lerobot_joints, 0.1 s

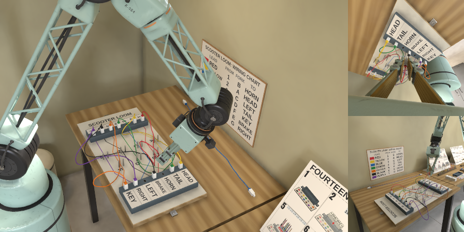R joints 68 26 119 17 63 18, 296 -415 155, 8 51 -86, -99 15 -1, 12. Torso joints 17. Camera -566 -784 1029, 75 30 -59, 39 -92 4
{"j1.pos": 67.8, "j2.pos": 26.3, "j3.pos": 119.1, "j4.pos": 17.5, "j5.pos": 62.7, "j6.pos": 18.5, "grip.pos": 7, "t1.pos": 16.9}

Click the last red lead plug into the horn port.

{"j1.pos": 71.1, "j2.pos": 28.5, "j3.pos": 120.6, "j4.pos": 22.7, "j5.pos": 60.4, "j6.pos": 19.3, "grip.pos": 0, "t1.pos": 16.9}
